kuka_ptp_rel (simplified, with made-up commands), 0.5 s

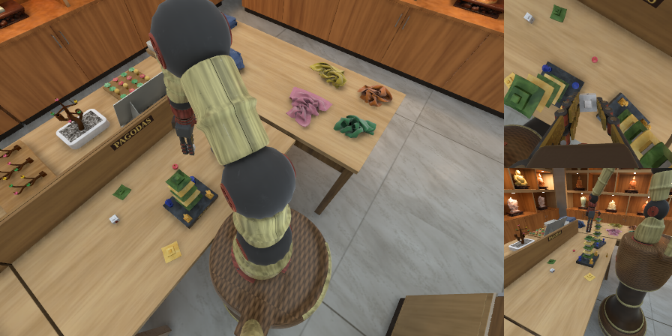R joints 34 9 36 101 13 30 -66, 477 -261 1041, 13 5 -99, 35 -94 0, 34. Torso joints 358. Base. Camera 6 128 1832, 21 -45 -87, -90 -43 0

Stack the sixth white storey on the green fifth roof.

PTP_REL {A1 -4.77, A2 -5.71, A3 0.61, A4 3.16, A5 -0.21, A6 6.28, A7 -31.34}
GRIP(24.5)
